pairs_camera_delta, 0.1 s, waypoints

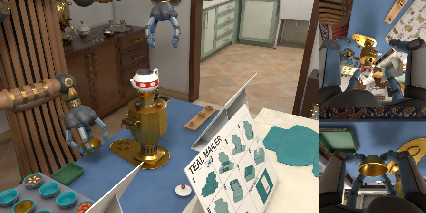R -283 166 1264, 33 92 22, 93 -36 7, 68, tips 0 -43 178, 44 0 178, 0 44 178, -43 0 178. L 16 -298 1411, -1 100 8, 77 -4 63, 130, tips 0 75 179, 74 0 179, 0 -74 179, -74 0 179. Base. Camera 1504, -2 -89 -45

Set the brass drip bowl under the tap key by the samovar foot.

R: position x=+0 y=-11 z=+27 rotation rx=+0.4 ry=-0.2 rz=+0.1 grip=-15 thumb thumb_x=+0 thumb_y=+3 thumb_z=-1 index index_x=-4 index_y=+0 index_z=-1 middle middle_x=-1 middle_y=-4 middle_z=-1 ring ring_x=+6 ring_y=+0 ring_z=-1 | L: position x=+0 y=-1 z=+0 rotation rx=+0.2 ry=-0.4 rz=+0.3 grip=+1 thumb thumb_x=+0 thumb_y=+0 thumb_z=+0 index index_x=+1 index_y=+0 index_z=+0 middle middle_x=+0 middle_y=+0 middle_z=+0 ring ring_x=+0 ring_y=+0 ring_z=+0 | base forward=+0 left=+0 turn_left=+0.0
